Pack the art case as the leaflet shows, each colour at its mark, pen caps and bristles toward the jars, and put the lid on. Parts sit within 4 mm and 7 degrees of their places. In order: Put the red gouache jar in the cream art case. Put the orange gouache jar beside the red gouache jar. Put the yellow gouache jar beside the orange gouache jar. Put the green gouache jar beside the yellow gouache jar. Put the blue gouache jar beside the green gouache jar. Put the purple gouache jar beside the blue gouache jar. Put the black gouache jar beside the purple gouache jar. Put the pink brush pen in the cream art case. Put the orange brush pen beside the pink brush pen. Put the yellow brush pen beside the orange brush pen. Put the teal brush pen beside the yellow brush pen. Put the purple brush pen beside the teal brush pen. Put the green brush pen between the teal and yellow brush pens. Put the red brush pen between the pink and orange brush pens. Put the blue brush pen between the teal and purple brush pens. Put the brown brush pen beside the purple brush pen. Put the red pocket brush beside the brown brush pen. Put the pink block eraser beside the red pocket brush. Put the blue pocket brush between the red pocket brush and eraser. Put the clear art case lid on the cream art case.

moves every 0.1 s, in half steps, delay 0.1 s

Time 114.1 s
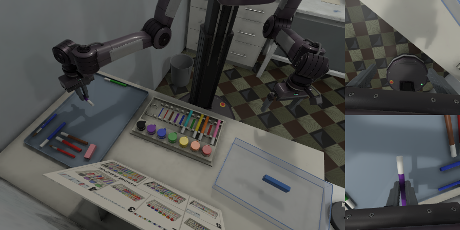C555 R412651379490599494443489419011e490602423 L609646364500600500401500486110e620609451

R556494479506402513500
R562496479509400513500
R563498481509400513500
R565498482511402512500
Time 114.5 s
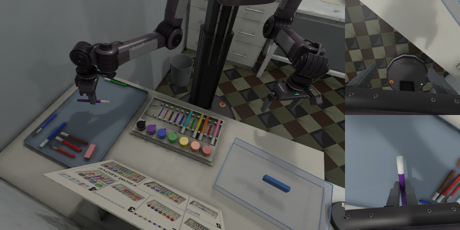C555 R423650374485598489517492402011e501607430 L609646364500600500401500486110e620609451

R566498481511402512500
R566498478511400512500
R565498477511400512500
R561498472511402512500
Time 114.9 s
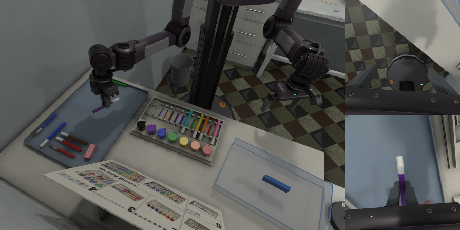C555 R438650369485598486581504441011e510609437 L609646364500600500401500486110e620609450

R560498471511402512500
R560498468512400511500
R564500469512402511500
R568502474512402508500
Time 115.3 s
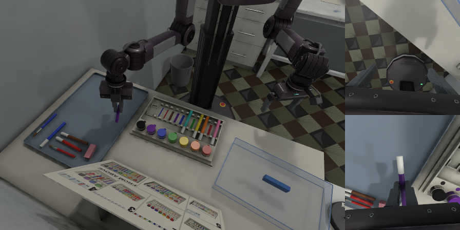C555 R451650362488598485598515515011e514610440 L609646364500600500401500486110e620609450

R572502481515400505500
R577502487517400504500
R581504494517402501500e512500495
R584504500516402499500
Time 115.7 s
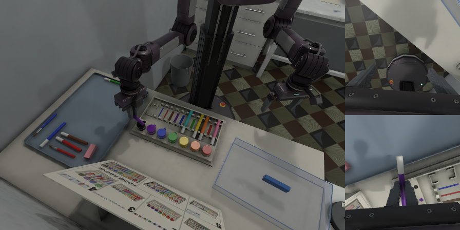C555 R467651356493599489558513580011e516610439 L609646364500600500401500486110e620609450

R583504506513400499500
R584502513510398499500
R585500517510400499500
R583500520507400499500
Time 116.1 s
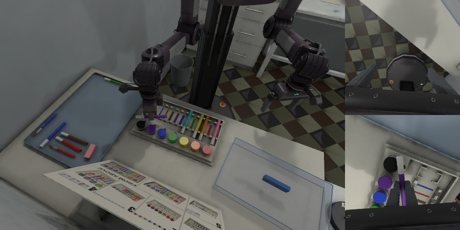C555 R485652357498600497485503599011e522610440 L609646364500600500401500486110e620609451

R577500522504402499500
R568500522501412499500e517498528
R557498519501428499500e500500535
R539498516501450499500e494500527
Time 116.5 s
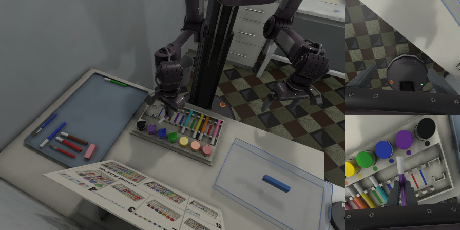C555 R502653361499600500422499563011e528609445 L609646364500600500401500486110e620609450

R523500511499468499500e495500515
hold
R504498502
R501498501500500500500
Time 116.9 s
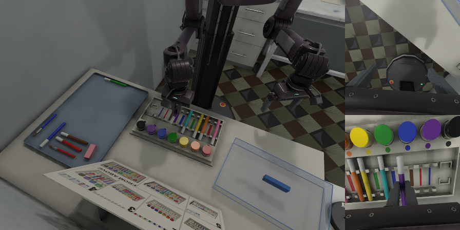C555 R508653363500600500408500540011e527609449 L609646364500600500401500486110e619609450

R501498501
hold
R500502500496500501500
R500508500493500504500
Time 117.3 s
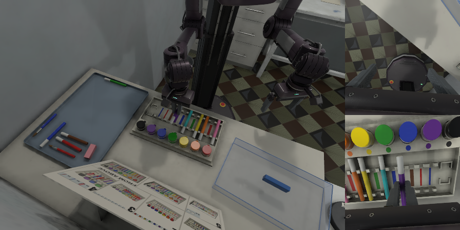C555 R508653363500600500408500540011e527609449 L609646364500600500401500486110e619609450

R499514501488500505500
R499520501490500504500
R501524501491500502500
R501524501494500503500
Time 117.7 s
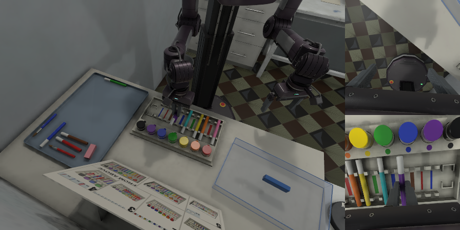C555 R508657363497600493408500540011e522609454 L609646364500600500401500486110e619609450

R501520504499500501500
R503516506501500499500
R503514506506500497500
R503510503507500496500
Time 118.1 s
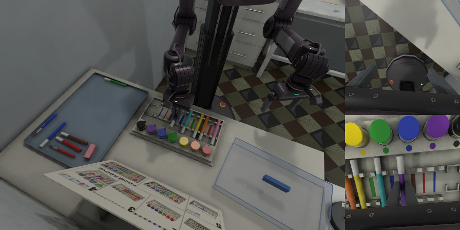C555 R508661363497600492408500540011e518609456 L609646364500600500401500486110e619609450

R501508501510500496500
R501506501509500498500
R501504501506500497500
R500502500501500499514
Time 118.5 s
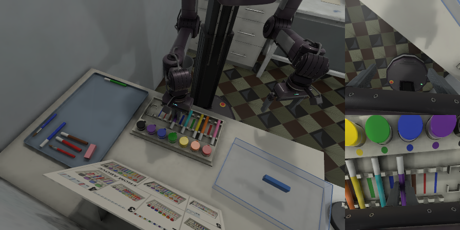C555 R508663363499600499408499539011e521609452 L609646364500600500401500486110e620609450

R500502500500500500504
hold
R501494501
R501486501
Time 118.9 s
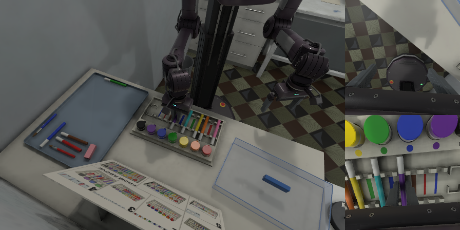C555 R508663363499600500408500539016e522609451 L609646364500600500401500486110e620609450

R501476501
R499468501500502500500
R489464502500506500500
R474466501500514500500
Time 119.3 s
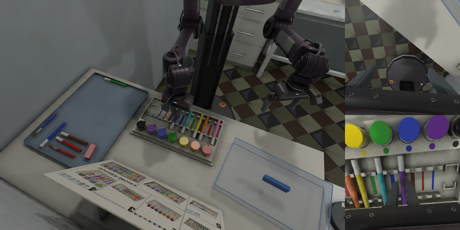C555 R508658363500600500409500540015e524609450 L609646364500600500401500486110e619609450

R450474502500524500500
R426482505500534500504
R405490511500544500500
R391496517500552500500
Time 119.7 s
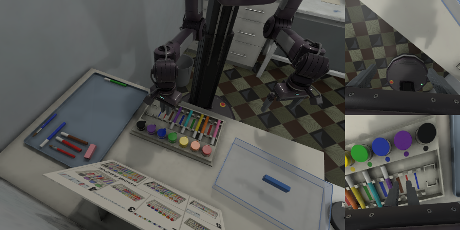C555 R495653364500600500419500559015e527609446 L609646364500600500401500486110e620609450

R387498529500552500500
R389498541501550501500
R394498552501550501497
R400498563500550503500
